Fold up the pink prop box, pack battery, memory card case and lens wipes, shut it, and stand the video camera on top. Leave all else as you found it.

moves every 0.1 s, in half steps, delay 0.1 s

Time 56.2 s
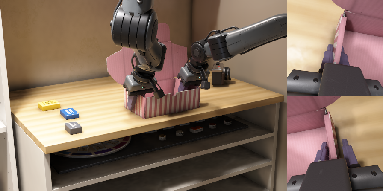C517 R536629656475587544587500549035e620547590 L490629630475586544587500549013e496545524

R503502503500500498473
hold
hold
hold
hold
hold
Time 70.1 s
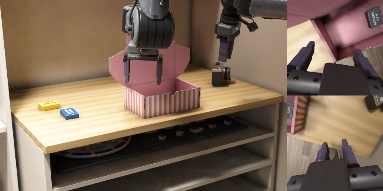C517 R571596661492599515551491585033e629545580 L497606624498599513598504482093e506547530

L403502448493556505500
L401508456491558502500
L396512481491558502500
L390514505491556504500
L391516521491556504500
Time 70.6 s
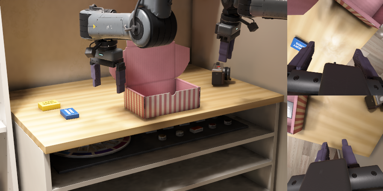C517 R571596661492599515551491585033e630545580 L469609614501600506574503433093e506547535

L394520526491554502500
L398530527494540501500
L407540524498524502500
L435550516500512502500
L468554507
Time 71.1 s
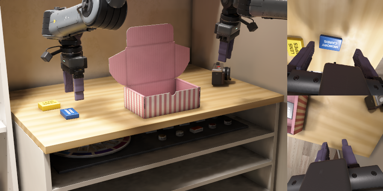C517 R571596661492598515551491585033e630545580 L441617621500600500544500410093e477538548

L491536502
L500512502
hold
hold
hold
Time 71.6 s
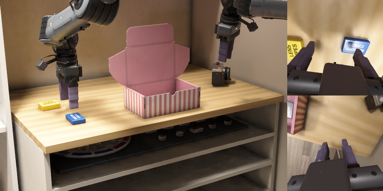C517 R571596661492598515551491585033e630545580 L439623621500600500543500410093e472534551

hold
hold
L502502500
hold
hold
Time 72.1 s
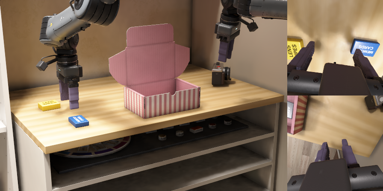C517 R571596661492598515551491585033e629545580 L439623621500600500543500410093e472535551

hold
L514486474
L530476447500498500500
L539476425500496500500
L542482423500496500500
L531508441
